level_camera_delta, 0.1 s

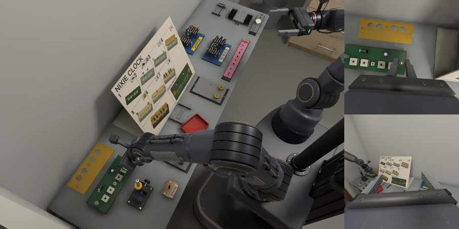R 432 649 813, -100 7 -6, -6 5 100, 110. L -124 901 349, -40 90 18, 43 1 90, 20. Camera 1759, 5 86 52, 100 -5 0

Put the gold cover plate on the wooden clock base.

R500500500500500500500 L494470500500500500540
